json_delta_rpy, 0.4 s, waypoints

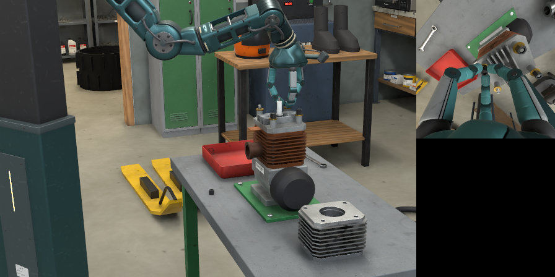R 406 -411 260, 0 1 -100, -97 25 0, 12, tips 0 -16 153, 10 6 153, -13 7 153. Base. Camera -1030 -1163 664, 78 55 -30, 57 -82 -3

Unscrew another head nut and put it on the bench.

{"arm": {"position": {"x": 2.0, "y": -0.1, "z": -0.1}, "rotation": {"roll": -0.3, "pitch": -0.2, "yaw": -5.0}, "grip": 0.00, "thumb": {"thumb_x": 0.0, "thumb_y": 13.4, "thumb_z": -6.7}, "index": {"index_x": -15.4, "index_y": -9.2, "index_z": -9.9}, "middle": {"middle_x": 15.1, "middle_y": -9.0, "middle_z": -9.3}}}
